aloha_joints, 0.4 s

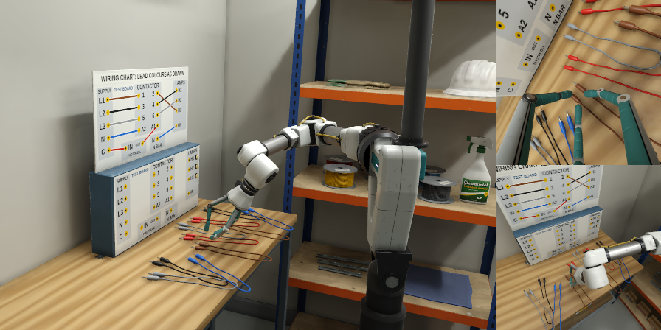R joints 86 68 -95 126 -132 73 76, 532 -272 908, 56 -11 -82, -81 15 -57, 27, tips 0 -20 199, 17 10 200, -17 10 200. Torso joints 364. Base. Camera 269 1229 1525, 10 -97 -24, -99 -11 5
[1.504, 1.181, -1.655, 2.194, -2.305, 1.268, 1.335, 0.15, 0.000, -0.020, 0.199, 0.017, 0.010, 0.200, -0.017, 0.010, 0.200, 0.364, 0.000, 0.000, 0.000]

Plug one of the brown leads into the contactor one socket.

[1.475, 1.152, -1.708, 2.091, -2.352, 1.177, 1.332, 0.15, 0.000, -0.020, 0.200, 0.018, 0.010, 0.200, -0.018, 0.010, 0.200, 0.363, 0.000, 0.000, 0.000]
